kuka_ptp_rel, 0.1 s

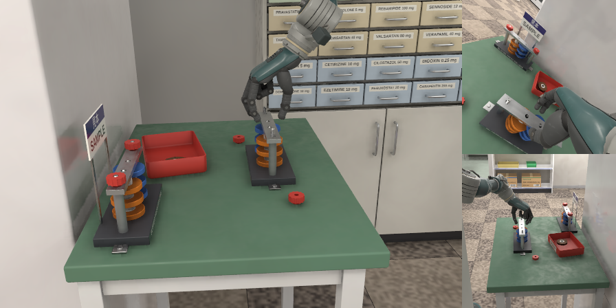R joints 75 37 -102 117 32 -70 84, 488 -16 123, -1 0 -100, 98 18 -1, 37, tips 14 21 125, 23 73 126, 6 73 126, -10 43 57, -22 41 51. Torso joints 826. Camera 451 920 406, 12 -92 -37, -99 -12 -3

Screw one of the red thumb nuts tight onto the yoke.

PTP_REL {A1 0.54, A2 -1.89, A3 0.78, A4 0.45, A5 1.04, A6 -1.47, A7 -0.25}
GRIP(44.9)
SET_ring({ring_x 0.0, ring_y -1.8, ring_z 1.0})
